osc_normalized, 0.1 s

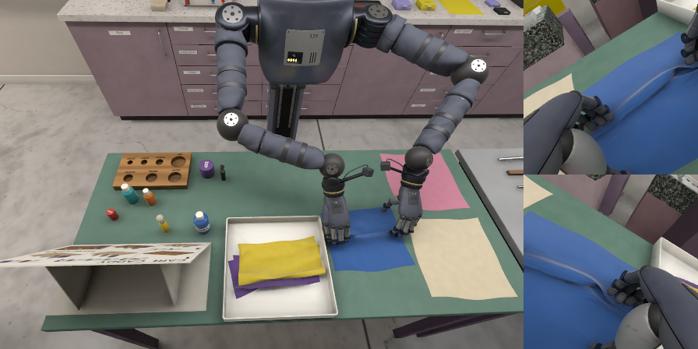R 603 96 17, 1 18 -98, 100 -1 0, 64, tips 15 7 124, 21 87 125, 4 84 125, -13 88 122, -27 89 109. L 584 262 17, 0 -17 -98, -100 1 0, 69, tips 15 -4 125, 21 -88 126, 4 -88 125, -13 -88 121, -28 -90 109. Base. Camera 978 -198 826, -59 6 -80, 6 100 3

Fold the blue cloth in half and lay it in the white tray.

[0.008, -0.002, 0.000, 0.000, -0.007, 0.000, -0.17, 0.000, 0.026, 0.000, 0.000, 0.000, 0.000, 0.000, 0.000, 0.000, 0.000, -0.026, 0.000, 0.001, -0.023, -0.005, 0.007, -0.003, 0.001, -0.012, -0.013, 0.001, -0.29, 0.000, 0.000, 0.000, 0.000, 0.007, 0.000, 0.000, 0.000, 0.000, 0.000, 0.000, 0.000, 0.000, 0.000, 0.000, 0.000, 0.000, 0.000]
